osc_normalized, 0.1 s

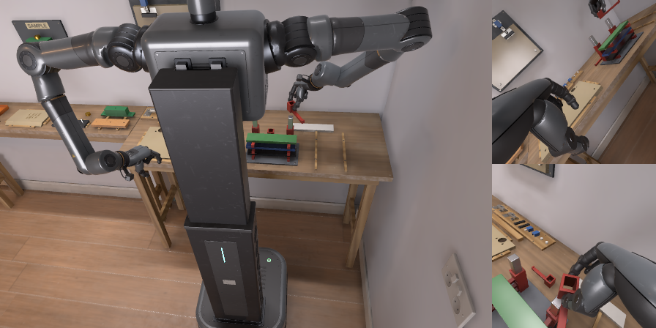R 413 -219 1017, -13 35 -93, 96 27 -4, 14, tips 17 23 123, 25 63 125, 6 45 64, -14 43 56. L 103 304 943, 30 -7 -95, -86 41 -30, 32, tips 17 -13 123, 26 -79 125, 6 -44 75, -13 -40 67. Base. Camera -735 -211 1772, 72 13 -68, 11 -99 -7

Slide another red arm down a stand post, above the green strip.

[-0.006, -0.012, -0.001, -0.002, 0.005, -0.043, 1.00, 0.000, 0.000, 0.000, 0.000, 0.000, 0.000, 0.000, 0.000, 0.000, 0.000, 0.000, 0.000, 0.000, 0.000, 0.000, 0.000, 0.000, 0.000, 0.34, 0.000, 0.000, 0.000, 0.000, 0.000, 0.000, 0.000, 0.000, 0.000, 0.000, 0.000, 0.000, 0.000, 0.000, 0.000]
